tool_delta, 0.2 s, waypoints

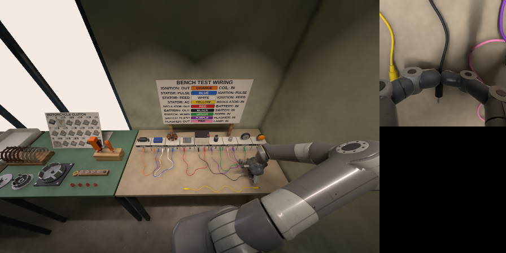R 415 881 454, 0 100 3, -3 -3 100, 0, tips 0 -15 158, 30 118 163, 0 6 160, -30 121 160. Base. Camera 907, 0 68 73, 100 0 0

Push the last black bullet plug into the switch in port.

R518517471500501487500t500505498i500501499m500493496r500494504 B500500500
